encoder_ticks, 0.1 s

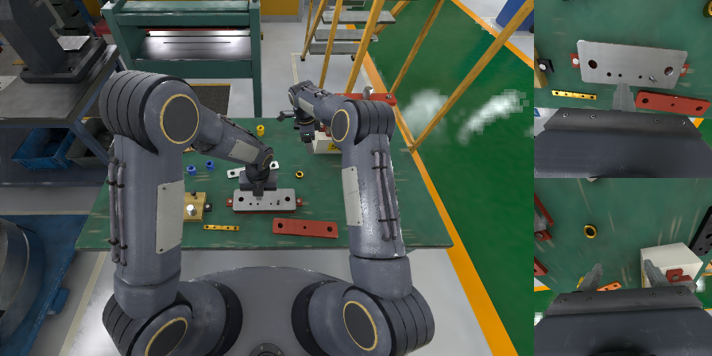R joints -13 67 -10 51 -27 71 115, 636 -167 119, -2 -26 -97, 100 -8 0, 76. L joints -34 49 -12 105 -16 36 40, 417 26 96, 0 0 -100, 1 -100 0, 0. Torso joints 582. Base. Head 0 56. Camera 45 0 764, 56 0 -83, 0 -100 0
1896,2808,1936,2632,1742,2861,3352,76,1659,2603,1915,3248,1866,2458,2501,0,582,0,0,2048,2048,2686

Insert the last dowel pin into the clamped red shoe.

1896,2808,1936,2632,1742,2861,3352,76,1720,2549,1897,3307,1843,2432,2443,0,582,0,0,2048,2048,2686
